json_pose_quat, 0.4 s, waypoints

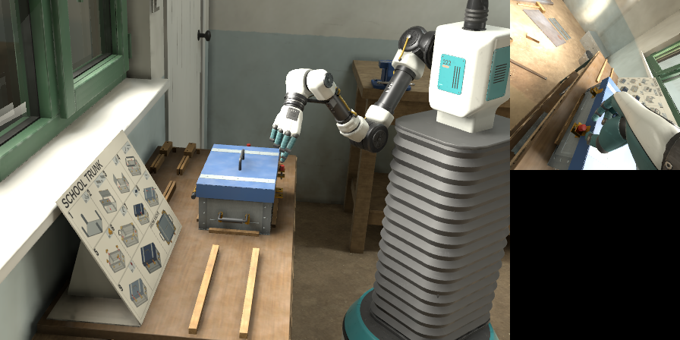R 566 -168 167, 20 -15 -97, 65 76 2, 13, tips 15 27 124, 15 66 125, 6 44 74, -10 40 66, -21 39 60. Base. Camera 1562 1045 765, -55 -74 -38, -81 58 4
{"arm": {"position": [0.566, -0.168, 0.167], "rotation": [0.120, 0.346, 0.930, -0.034], "gripper": 0.013, "thumb": [0.015, 0.027, 0.124], "index": [0.015, 0.066, 0.125], "middle": [0.006, 0.044, 0.074], "ring": [-0.010, 0.040, 0.066], "little": [-0.021, 0.039, 0.060]}, "base": [0.000, 0.000, 0.000]}

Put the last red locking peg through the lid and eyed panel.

{"arm": {"position": [0.541, -0.207, 0.184], "rotation": [0.102, 0.342, 0.934, -0.029], "gripper": 0.016, "thumb": [0.015, 0.025, 0.124], "index": [0.015, 0.068, 0.125]}}
